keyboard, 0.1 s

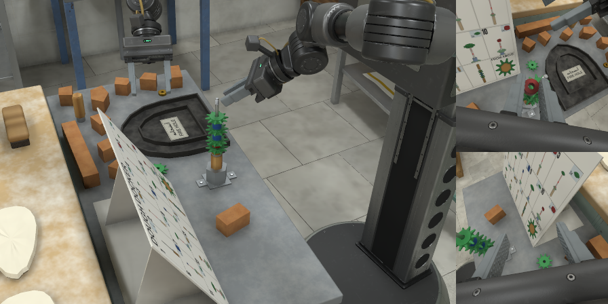R -162 738 1153, 11 64 -76, -99 0 -14, 66. L 14 718 1096, -75 64 15, 20 0 98, 20. Base. Camera 985, 1 62 78, 100 -2 0

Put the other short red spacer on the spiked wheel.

L> a6 f1 w7 x9
